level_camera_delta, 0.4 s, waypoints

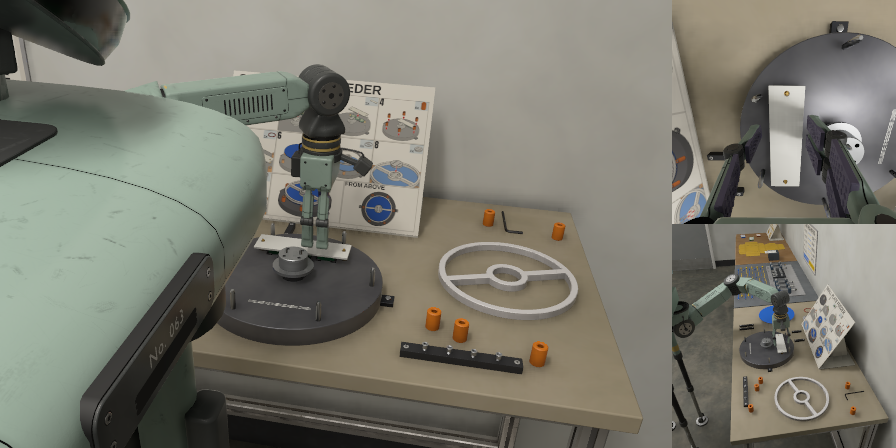R -9 509 980, 0 100 0, -17 0 -99, 56. Base. Camera 589, 2 45 89, 100 -4 0

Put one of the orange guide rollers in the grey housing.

R591458480500500500493 B500500500
